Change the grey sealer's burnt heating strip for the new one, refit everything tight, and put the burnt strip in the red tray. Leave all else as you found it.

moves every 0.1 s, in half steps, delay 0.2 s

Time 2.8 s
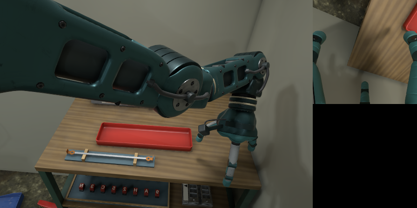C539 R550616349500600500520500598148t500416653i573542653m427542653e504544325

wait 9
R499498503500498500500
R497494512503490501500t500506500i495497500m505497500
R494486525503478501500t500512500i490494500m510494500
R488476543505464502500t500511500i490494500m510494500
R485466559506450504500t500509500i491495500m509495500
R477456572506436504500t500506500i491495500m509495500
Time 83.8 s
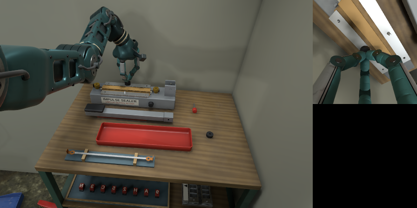C539 R474617444500600500404500471001t500493653i509505653m491505653e453565373

R499524498t500506497i494496496m506496496
R501542497500492500500m505497496
R500534500500454500500t500507498m506497497
R499534498498410501500t500507497i491495496m509495496
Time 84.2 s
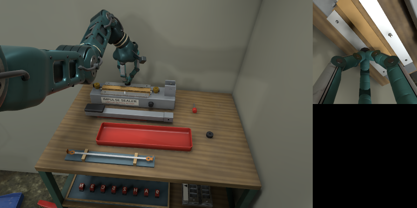C539 R474619444500600500404500471000t500494653i507504653m493504653e453565373

R499534498496384500500
R499532498496382500500i491495495
R501514497496420502500
R501492497498472501500
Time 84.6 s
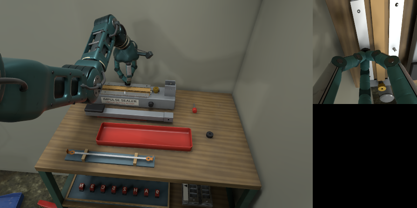C539 R474619444501600501441501420000t500494653i507504653m493504653e455575367

R500488500498536501500m508495495
R500488500498590501500
R497494499500618500500
R497498499502618499500
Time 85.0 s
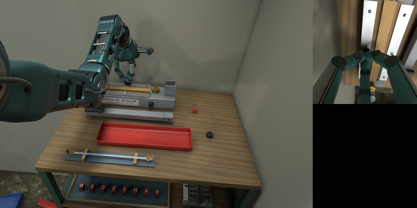C539 R474618444500600500444500417000t500494653i507504653m493504653e457577365

R501520502501578497500
R503540503499528498500
R500536500500464500500
R497534499499412503500
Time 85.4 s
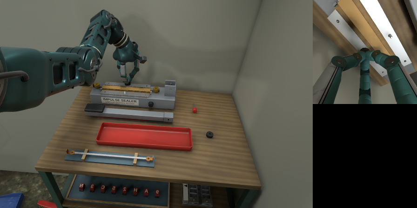C539 R474619444501600500405501470000t500495653i507504653m493504653e453566372

R497534499496384502500
R499532498496380500500
R499514498497414499500
R499492498498464501500
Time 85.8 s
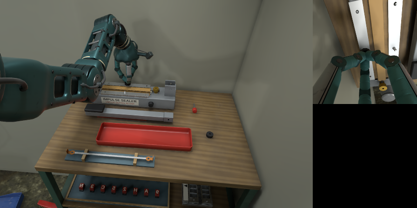C539 R474619444500600501438501421000t500495653i507504652m493504653e455574367

R499488498499530503500
R500488500501584502500
R497494499500614500500
R498496501500620500500
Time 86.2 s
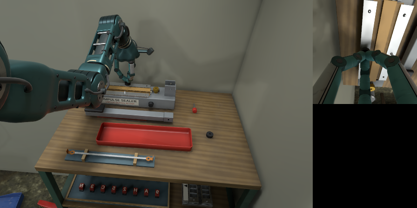C539 R474618444500600500445500417000t500494653i507504653m493504653e457577365

R501516502501584497500
R502538504501532497500
R499538503500468500500t500506497i493496497m507496497
R497534499499416503500t500507497i491495496m508495496
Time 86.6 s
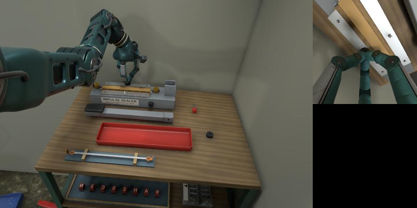C539 R474619444501600500404501470000t500495653i507504653m493504653e453566372

R497534499496386502500
R499534498496378500500t500508497
R499518498497410499500
R501494497498458501500t500507496
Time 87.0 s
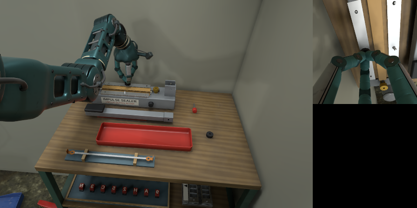C539 R474619444500600501437501423000t500495653i507504653m493504653e455574367

R500488500498524501500t500507496i491495495
R501488502501580502500
R497494499500612500500
R497496499502620499500
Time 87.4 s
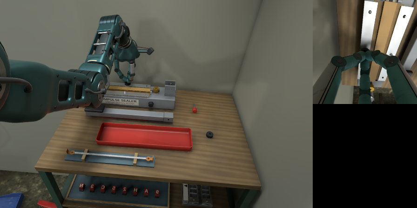C539 R474618444500600499446499416000t500494653i507504653m493504653e457577365

R499514503501588497500
R502538504502540499500
R501538502500476500500
R499534498498422501500
